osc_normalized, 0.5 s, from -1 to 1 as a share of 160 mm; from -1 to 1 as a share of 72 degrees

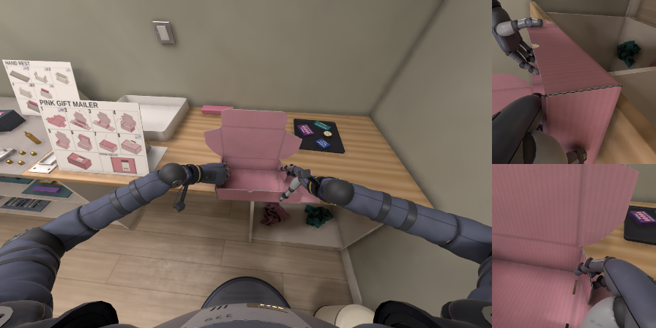R 485 -138 852, 11 57 -81, 99 -16 3, 96, tips 15 -15 121, 24 109 122, 3 118 120, -12 106 121, -28 104 102. L 536 103 847, 73 -3 -68, 11 99 7, 3, tips 16 -38 123, 20 -56 125, 5 -55 125, -13 -55 122, -28 -54 109. Base. Head 0 49. Camera 128 0 1374, 66 0 -75, 0 -100 0

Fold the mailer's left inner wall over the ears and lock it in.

[-0.017, -0.028, 0.305, -0.162, 0.029, 0.027, -1.00, 0.000, 0.000, 0.000, 0.005, 0.010, -0.003, 0.000, 0.000, 0.000, 0.000, 0.000, 0.000, 0.000, 0.000, 0.000, 0.002, 0.001, -0.038, 0.000, 0.000, 0.000, 1.00, 0.000, 0.000, 0.000, 0.000, 0.000, 0.000, 0.000, 0.000, 0.000, 0.000, 0.000, 0.000, 0.000, 0.000, 0.000, 0.000, 0.000, 0.000, 0.000, 0.000]
